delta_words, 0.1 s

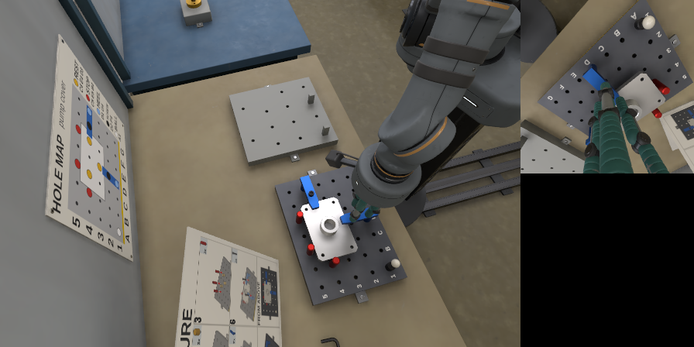R 193 642 248, -1 100 0, 27 1 -96, 26. Base. Camera 1606, -4 88 47, 100 4 0

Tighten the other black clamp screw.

R right 0 tipaway 0 B500500500
